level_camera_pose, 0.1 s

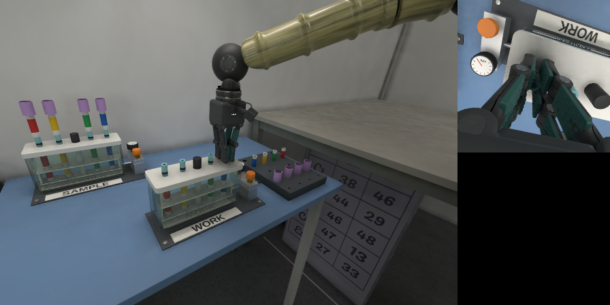R 3 234 524, -1 100 0, -82 -1 -58, 9. Camera 1244, 2 40 92, 100 -6 0
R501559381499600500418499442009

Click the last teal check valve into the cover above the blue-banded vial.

R501562381500600500418499442000
